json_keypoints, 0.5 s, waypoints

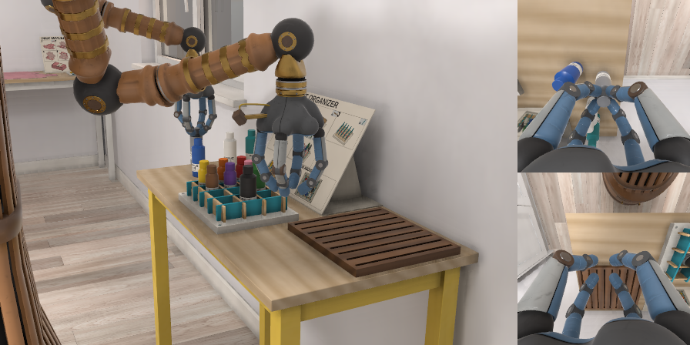R 497 -249 998, -1 0 -100, 66 76 0, 37, tips 0 -28 179, 28 0 179, 0 28 179, -28 0 179. L 524 547 950, 0 1 -100, -76 65 0, 21, tips 0 19 178, 19 0 178, 0 -22 178, -21 0 179. Base. Camera 20 -1302 1351, 35 90 -27, 93 -36 0
{"right": {"points": [497.6, -249.6, 1117.6, 478.1, -270.8, 997.7, 515.4, -227.8, 997.5], "thumb": [0.0, -28.1, 178.6], "index": [28.2, 0.0, 179.0], "middle": [0.3, 28.5, 178.8], "ring": [-27.9, 0.4, 179.2]}, "left": {"points": [523.3, 546.7, 1070.4, 508.2, 560.8, 950.4, 539.1, 534.1, 950.4], "thumb": [0.0, 18.8, 178.2], "index": [19.0, 0.5, 177.8], "middle": [0.1, -21.6, 177.9], "ring": [-21.2, -0.1, 178.5]}, "base": [0.0, 0.0, 0.000]}

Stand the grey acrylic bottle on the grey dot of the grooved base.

{"right": {"points": [498.1, -250.0, 1117.2, 478.5, -271.3, 997.3, 516.0, -228.1, 997.1], "thumb": [0.0, -28.7, 178.8], "index": [28.4, 0.0, 179.1], "middle": [0.3, 28.6, 178.8], "ring": [-27.8, 0.5, 179.2]}, "left": {"points": [575.1, 466.3, 1119.7, 565.7, 475.2, 999.7, 584.8, 458.6, 999.7], "thumb": [0.0, 6.7, 171.1], "index": [1.9, -0.6, 168.0], "middle": [-0.9, -3.5, 168.0], "ring": [-2.1, -0.1, 167.5]}, "base": [0.1, 0.0, 0.000]}
